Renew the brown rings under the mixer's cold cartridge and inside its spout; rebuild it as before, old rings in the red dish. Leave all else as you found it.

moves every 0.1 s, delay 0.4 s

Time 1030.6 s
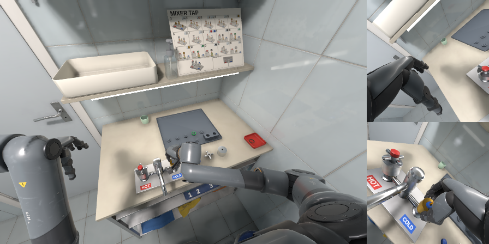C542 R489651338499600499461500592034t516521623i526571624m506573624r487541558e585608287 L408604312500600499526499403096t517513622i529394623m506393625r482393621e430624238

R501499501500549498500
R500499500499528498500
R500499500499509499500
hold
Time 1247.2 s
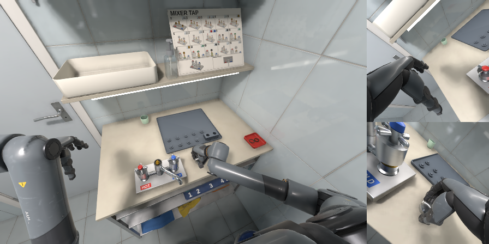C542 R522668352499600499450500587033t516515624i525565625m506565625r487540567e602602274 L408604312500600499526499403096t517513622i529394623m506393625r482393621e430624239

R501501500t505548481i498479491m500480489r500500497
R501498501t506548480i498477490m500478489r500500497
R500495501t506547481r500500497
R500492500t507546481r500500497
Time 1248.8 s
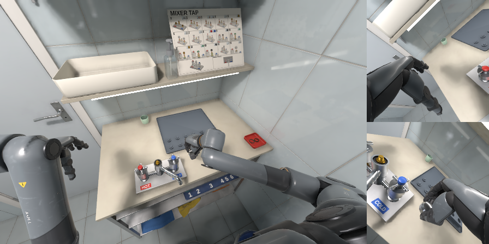C542 R508638347500600500448499586027t515520624i525562625m506564625r487542557e600598284 L408604312500600499526499403096t517513622i529394623m506393625r482393621e430624238

R455501482500499500500
R459504484500499500500
R465505486500499500500
R472507489e477504507
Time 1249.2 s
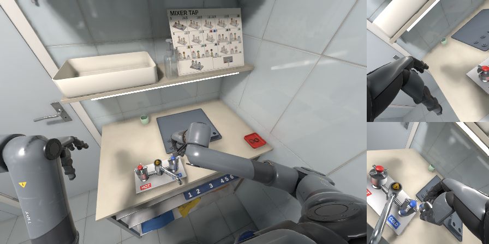C542 R491629340499600500447500585027t515520624i525563625m506564625r486543556e585604293 L408604312500600499526499403096t517513622i529394623m506393625r482393621e430624238

R482506493
hold
R499500499
hold
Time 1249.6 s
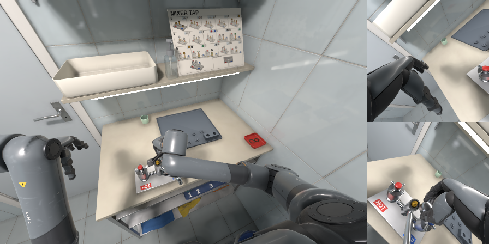C542 R474631333500600500446500584027t515520624i525563625m506564625r486543556e572607297 L408604312500600499526499403096t517513622i529394623m506393625r482393621e431624238

Rt509546481m500476487
R499500501t508541485i498479492m500479490
R498501503t507537488i498481493m500481491
R497503503t505534489i499483493m500483491
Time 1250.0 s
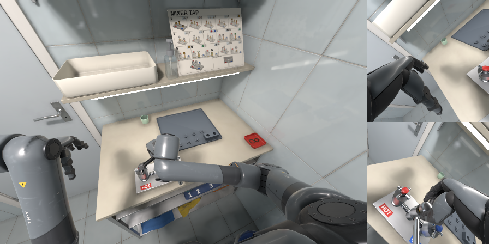C542 R471633332500600500446500584027t515520624i525563625m506564625r486543556e570608297 L408604312500600499526499403096t517513622i529394623m506393625r482393621e430624238

R498505501t504532490i499483494m500484492
R500505500t504531491i499484494m500484493
R501503500t503530492i499485495m500485494
R500502501t503529492m500486494
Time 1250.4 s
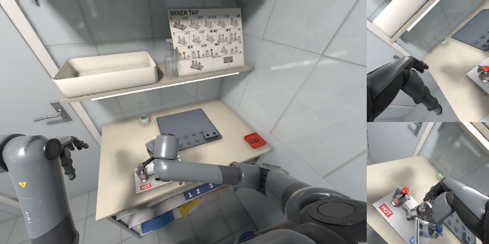C542 R470633333500600500446500584027t518519624i525563625m506563625r486543556e570608297 L408604312500600499526499403096t517513622i529394623m506393625r482393621e431624238

R499501500i499486495
R499501499t503529493
Rt503528493
R500501499
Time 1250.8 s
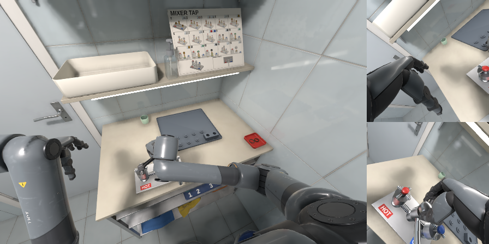C542 R470635333500600500446500584028t518519624i525563625m506563625r486543556e570608297 L408604312500600499526499403096t517513622i529394623m506393625r482393621e430624238

hold
R500501499
hold
hold
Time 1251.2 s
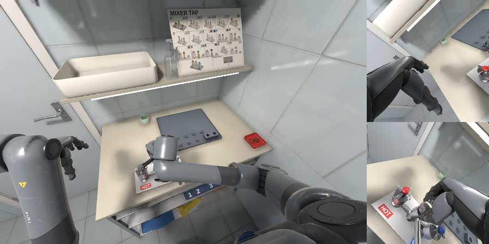C542 R470635333500600500446500584028t517518624i525563625m506563625r486543556e570608297 L408604312500600499526499403096t517513622i529394623m506393625r482393621e430624238

R500501499500486500500
R500501499500471500500
R500500499500466500500t503528493m500487494
R500499499500466500500
R499499498500466500500i499487496
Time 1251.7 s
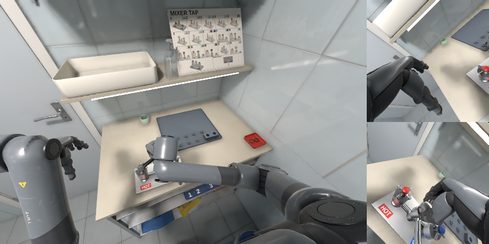C542 R470635333500600500444500583028t517518624i525563625m506563625r486543556e571607297 L408604312500600499526499403096t517513622i529394623m506393625r482393621e430624238

R500499498500466500500
R500499498500467501500
R501499498500467501500
R501499498500466500500
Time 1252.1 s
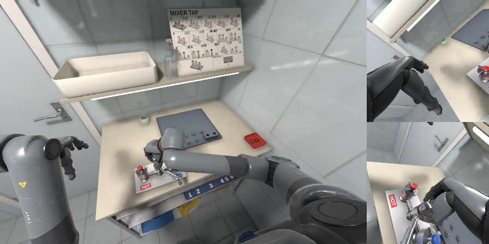C542 R469636332501600500410501544028t517518624i525562625m506563625r486543556e578598303 L408604312500600499526499403096t517513622i529394623m506393625r482393621e430624238

R501499498500466499500
R501500498499466500500
R501500498499466500500
R501499498500466500500
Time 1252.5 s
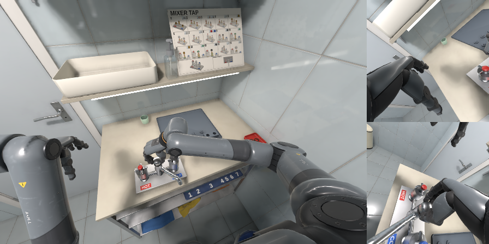C542 R470636332500600501400500495028t517518624i525562625m506563625r486543556e578589310 L408604312500600499526499403096t517513622i529394623m506393625r482393621e430624238

R501499498500466500500
R502499498500466500500
R502499499500466500500
R501500499500466499500
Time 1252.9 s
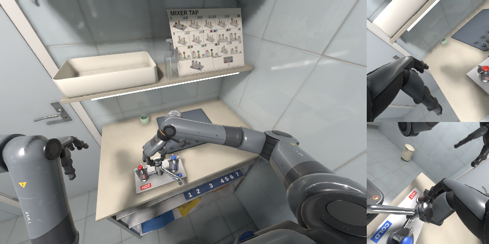C542 R470636331500600500415500447028t517518624i525562625m506563625r486543556e570585315 L408604312500600499526499403096t517513622i529394623m506393625r482393621e431624238

R501500499501468499500
R501501499501480500500
R501503499
R500504499
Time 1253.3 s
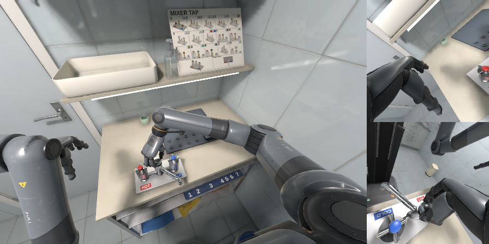C542 R471636331499600500453499412028t517518624i525562625m506563625r486543556e557582319 L408604312500600499526499403096t517513622i529394623m506393625r482393621e430624238

R500504499500503499500
R500503498500515499500
R499503498500528500500e525505496
R498503499500534500500
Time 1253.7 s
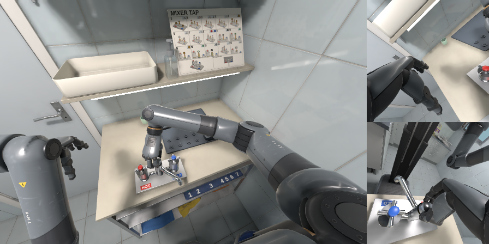C542 R471637331499600500475500403028t517518624i525562625m506563624r486543556e553582320 L408604312500600499526499403096t517513622i529394623m506393625r482393621e431624238

R498503499500535500500
R499503500500536500500
R498503500500536500500
R499503500500536500500
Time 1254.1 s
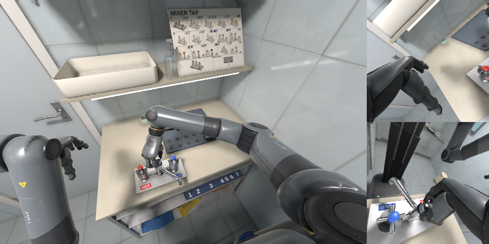C542 R471637331500600500450500413028t516518624i525561625m506563624r486543556e561583318 L408604312500600499526499403096t517513622i529394623m506393625r482393621e431624238

R499503501500536501500
R499503501500536501500
R499503501500535501500
R499503501500535500500
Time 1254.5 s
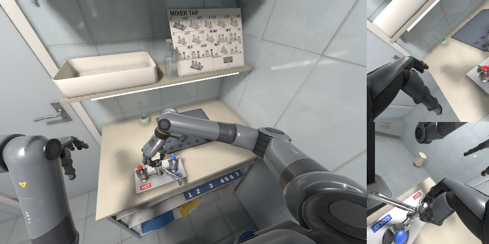C542 R470637332501600500413501450028t516518624i525561625m506563624r486543556e572586314 L408604312500600499526499403096t517513622i529394623m506393625r482393621e430624238

R500502502500536500500
R500502502500536501500
R500502502500536501500
R500502502500536500500
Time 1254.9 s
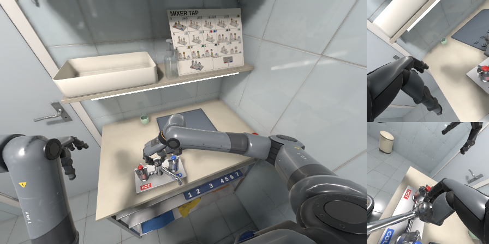C542 R469637332500600500400500499027t516518624i525561625m506563624r486543556e579590309 L408604312500600499526499403096t517513622i529394623m506393625r482393621e430624238

R500502502500535500500
R501502502501535501500
R501502502501536500500
R501502502500536500500
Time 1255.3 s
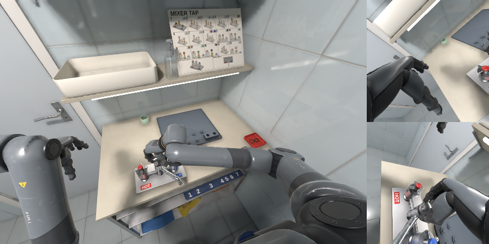C542 R469637333500600500413501550027t516518624i525561625m506563624r486543556e577600302 L408604312500600499526499403096t517513622i529394623m506393625r482393621e430624238

R502502502500536500500
R502501502500536500500
R502501502501536500500e469511493
R502501501501535500500
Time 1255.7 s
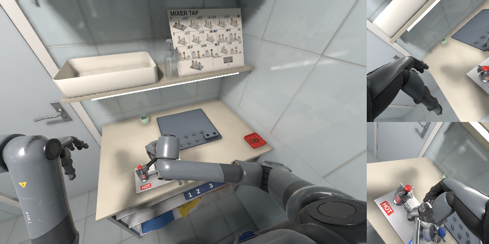C542 R470637334500600500450501586027t516518624i525561625m506563624r486543556e568609297 L408604312500600499526499403096t517513622i529394623m506393625r482393621e430624238

R502501501500534500500
R502501501500529500500
R500500500501522501500e474507485
R500500501501519501500e463517458
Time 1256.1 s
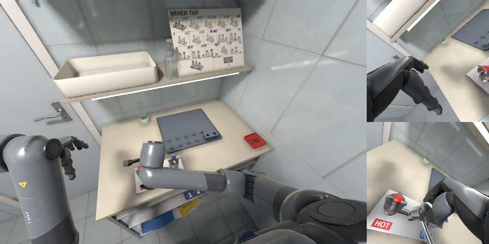C542 R470637334500600500500500600028t516518624i525561625m506563624r486543556e554614294 L408604312500600499526499403096t517513622i529394623m506393625r482393621e431624239

R501500501501517500500e462516453
R501501500501511500500
R500501500501504500500
hold
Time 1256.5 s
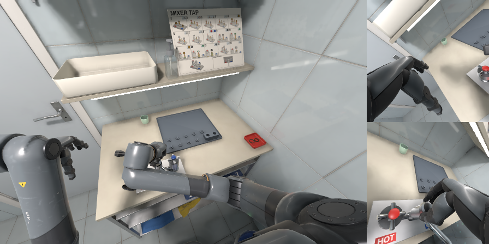C542 R471637334500600500537501593027t515518624i525561625m506563624r486543556e540619283 L408604312500600499526499403096t517513622i529394623m506393625r482393621e430624238

hold
Rt502519497i499492498m500492497
R499500500500500500500t500504499i500498499m500498499
Rt500499500i500501500m500501500
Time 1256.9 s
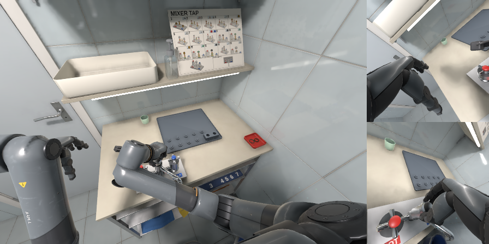C542 R471637334500600500549500587027t516518624i525561625m506563624r486543556e535620277 L408604312500600499526499403096t517513622i529394623m506393625r482393621e431624238

R499500499501499501500t500499500i500501500m500501500
R499500498t500498500i500501500m500501500
R499500497500498500500t500498500i500502500m500502500
R499500497500496500500t501495499i501509499m500508499r500499502
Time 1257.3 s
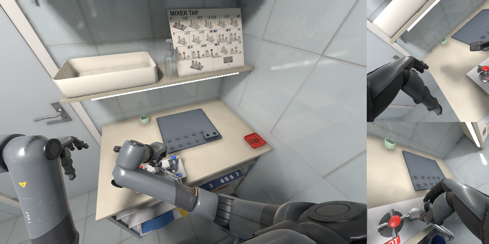C542 R471637334501600499548500587030t515517624i525563625m506564625r486543556e535620278 L408604312500600499526499403096t517513622i529394623m506393625r482393621e431624238

R499500498500491500500t501495500i501515499m500513499r500499505
R500500499500473500500t501499500i501514499m500512499r500499505
R501500500500455500500t501503500i501506500m500505500r500499505e547503510
R502500499501447501500i500499500m500499500r500499505e557497516
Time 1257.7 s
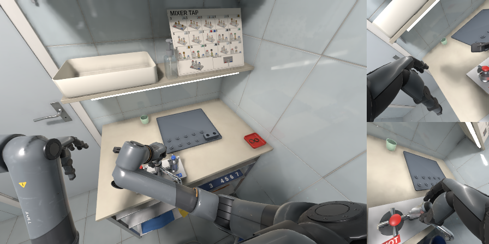C542 R470637333500600500546500589036t515515624i525567625m506568625r486543556e536620277 L408604312500600499526499403096t517513622i529394623m506393625r482393621e430624238

R502500499500445501500t500503500r500499504
R501500499500444500500r500499503
R500499499500445500500e545480521
R500499499500445501500
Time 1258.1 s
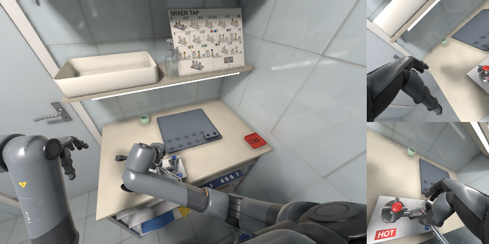C542 R471637333501600500499500600050t517514623i527580624m506580624r487541563e553621282 L408604312500600499526499403096t517513622i529394623m506393625r482393621e431624239

R501499500500445501500
R502499500500445501500
R502499501499445501500
R501498501499445501500e491472532
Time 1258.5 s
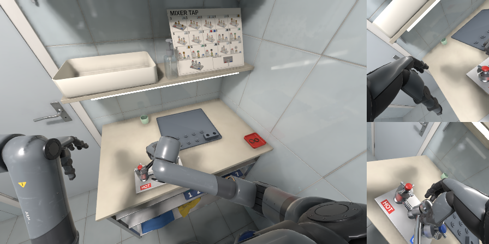C542 R471637332502600500426501567046t517516623i526578624m506578624r487540566e572613290 L408604312500600499526499403096t517513622i529394623m506393625r482393621e431624238

R500498501499445501500
R500498501499445500500
R500498501500445500500
R500499500500445500500e456477522
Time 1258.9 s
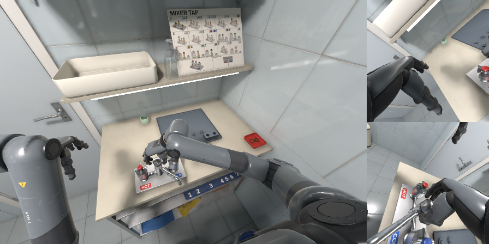C542 R471638332501600501400501490045t517516623i526578624m506578624r487540566e574599304 L408604312500600499526499403096t517513622i529394623m506393625r482393621e430624238

R500499500499448500500
R500498501499468500500
R500499500500489499500
hold
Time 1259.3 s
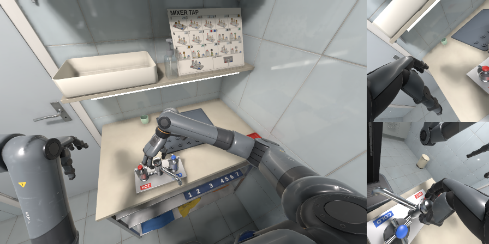C542 R472637332500600501440501420045t517516623i526578624m506578624r487540566e559590315 L408603312500600499526499403096t517513622i529394623m506393625r482393621e430624238

R501499500500500500500
hold
R499500500t500502500i500498500m500498500
Rt500504500i500496500m500496500
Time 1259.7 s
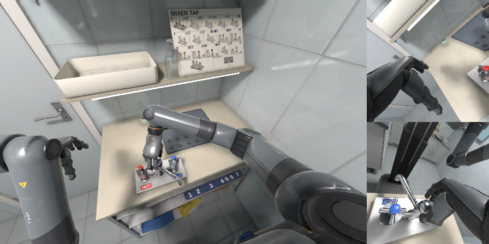C542 R472637332500600500475500403045t517516623i526578624m506578624r487540566e552587317 L408604312500600499526499403096t517513622i529394623m506393625r482393621e431624238

Rt500504500i500496500
R501500500500501500500t500504500i500496500m500496500
R501500500500502500500t500504500i500496500m500496500
R500500500500502500500t500504500i500496500m500496500
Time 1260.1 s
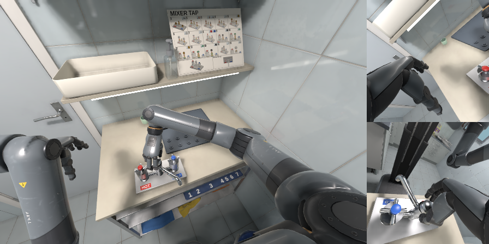C542 R472637332500600500475500403043t517517623i526577624m506577624r487540566e552587317 L408604312500600499526499403096t517513622i529394623m506393625r482393621e431624238

R500500500500503500500t500499500i500496500m500496500
R500500499500504500500i500496500m500496500
R500500499500509500500i500496500m500501500
R500500500500527500500i500496500
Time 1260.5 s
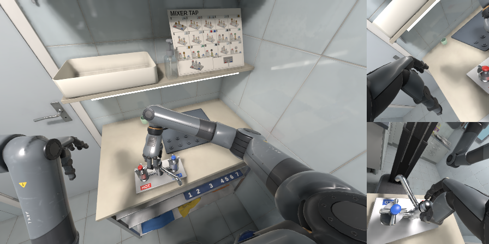C542 R472637332500600500473500404034t516520624i526571624m506571624r487540566e552587317 L408604312500600499526499403096t517513622i529394623m506393625r482393621e430624238

R500500500500545500500t501505500i500499500m500499500
R501500500500553500500t502514498i500495499m500493499r500500498
R500500500500555500500t502522495i499491497m500489497r500500497
R499500500500555500500t502522494i499489497m500488496
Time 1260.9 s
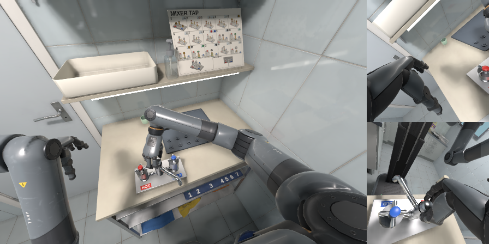C542 R472637332500600500461500408033t516518624i525567625m506570624r487540566e557589316 L408604312500600499526499403096t517513622i529394623m506393625r482393621e431624238

R499500500500554501500t502522494i499487496m500486495r500500497
R499500501500554501500r500500497
R499500501500555500500r500500497
R500499501500556500500r500500497e487534471
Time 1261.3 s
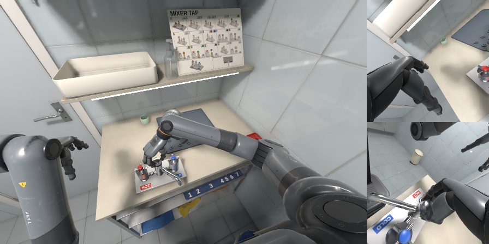C542 R471637332501600500407501464028t517524623i525567624m506569625r487540564e574596307 L408604312500600499526499403096t517513622i529394623m506393625r482393621e430624238

R500499502501555500500
R500499502500555500500r500501497
R500499502500556499500
R501499502500555499500
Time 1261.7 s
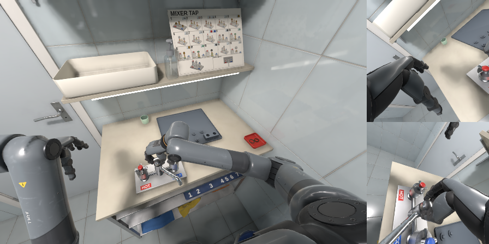C542 R471637332500600499410501543027t517524623i525567624m506569625r487540561e576608295 L408604312500600499526499403096t517513622i529394623m506393625r482393621e431624238

R501499501501553499500r500501499
R501499501501546500500
R501498500501538500500
R500498501500533500500t501519495i499490497m500489496r500501499e458502480
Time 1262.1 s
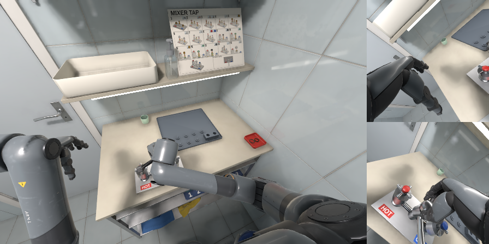C542 R470637332500600499471501596027t517524623i525566624m506569624r487541557e558618286 L408603312500600499526499403096t517513622i529394623m506393625r482393621e431624239

R500498500500523500500t501516496i499491498m500490497e464503475
Rt501516496i499493498r500501500
Rt502518496i499491498
R501499500500499500500t502520495i499489497m500488496
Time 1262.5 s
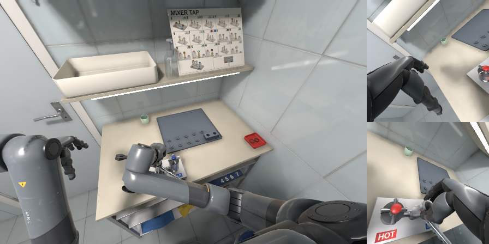C542 R471637333500600500536500593027t517523624i525566624m506568624r487542557e539620279 L408604312500600499526499403096t517513622i529394623m506393625r482393621e431624238

Rt502519495i499490497
Rt501509498i500496499m500495498
Rt499500500i500501500m500501500
R500500499500498500500t500499500i500502500m500502500e504499505
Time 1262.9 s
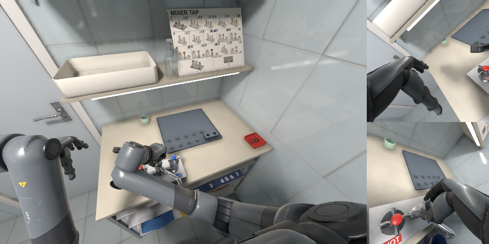C542 R471637333500600500549500587028t516523623i525566625m506569625r486543556e534621275 L408604312500600499526499403096t517513622i529394623m506393625r482393621e431624238

Rt500499500i500502500m500502500e506498507
R500500499500496500500t500498500i500502500m500502500
R500500500500493500500t500496500i500503500m500504500
R501500500500478500500t500493500i501509500m500507500r500498504
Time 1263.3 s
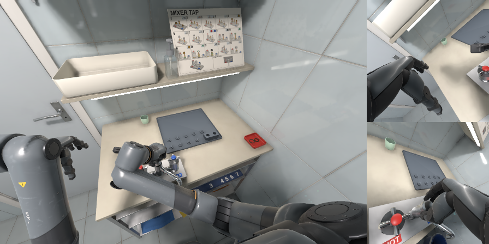C542 R471637333500600500549500587030t516522624i525567625m506570625r486543556e535621276 L408604312500600499526499403096t517513622i529394623m506393625r482393621e431624238

R501500499500459500500t500496500i501508500m500505500r500497506
R501500499500448500500r500498507e552499513
R501500499500445500500i500501500r500499506
R501500499500445500500r500500504
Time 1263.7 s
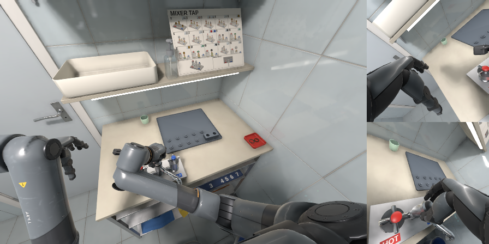C542 R470637333500600500539500592037t516519624i526571625m506574625r486543557e540621278 L408604312500600499526499403096t517513622i529394623m506393625r482393621e431624238

R501500499500445501500e546482519
R500499499500445501500r500500501
R501498499500445501500
R501499499500445501500
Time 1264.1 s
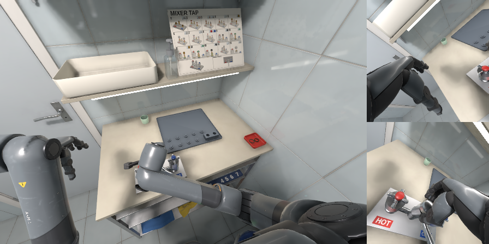C542 R470638332501600500464501593045t516516624i526578625m506577625r487540565e561619284 L408604312500600499526499403096t517513622i529394623m506393625r482393621e430624238

R501500500499445500500
R501499501499445500500e494470533
R501498501499445501500
R500498500499445501500
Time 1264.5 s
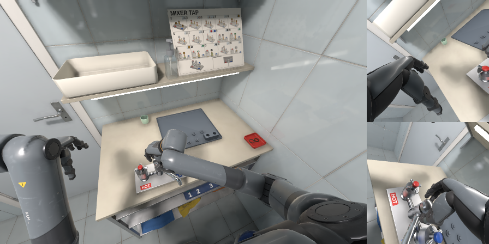C542 R471638332501600500407501537045t516516624i526577625m506577625r487540566e575607296 L408604312500600499526499403096t517513622i529394623m506393625r482393621e430624238

R500498500499445500500
R500499501500444500500
R500499501500445500500
R499499500499461500500
